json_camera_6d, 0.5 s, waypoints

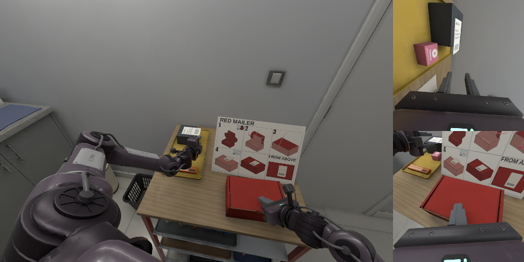R 255 267 621, -22 6 97, 95 -19 23, 0. L 13 53 885, 32 -35 88, 4 -92 -39, 31. Base. Head 40 38. Camera 1571, 0 -79 -62
{"right": {"position": [0.255, 0.267, 0.621], "rotation": [-0.196, -0.981, 0.014, 0.955, -0.187, 0.230], "gripper": 0.000}, "left": {"position": [0.013, 0.053, 0.885], "rotation": [-0.947, -0.156, 0.281, 0.037, -0.922, -0.385], "gripper": 0.031}, "base": [0.000, 0.000, 0.000], "head": [0.701, 0.661]}

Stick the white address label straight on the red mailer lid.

{"right": {"position": [0.255, 0.268, 0.620], "rotation": [-0.196, -0.981, 0.014, 0.955, -0.187, 0.230], "gripper": 0.000}, "left": {"position": [0.001, 0.028, 0.931], "rotation": [-0.985, -0.101, 0.143, 0.037, -0.919, -0.394], "gripper": 0.031}, "base": [0.000, 0.000, 0.000], "head": [0.698, 0.661]}
